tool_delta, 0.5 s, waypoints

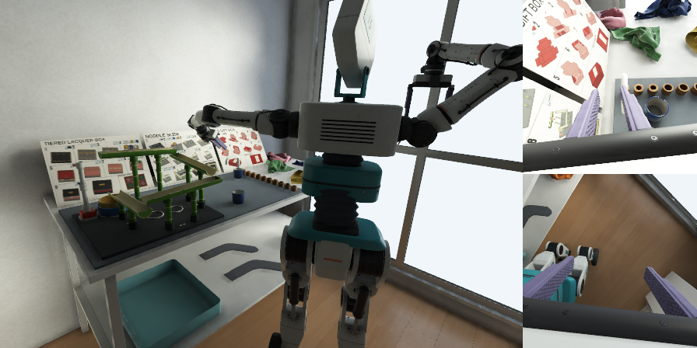R 687 61 1138, 0 100 0, 97 0 -26, 128. L -227 301 1586, 46 62 63, 81 0 -59, 38. Base. Camera 1285, 1 28 96, 100 -3 0

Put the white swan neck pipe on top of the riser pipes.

R500500500500500500500 L508535581487500511500 B500500500
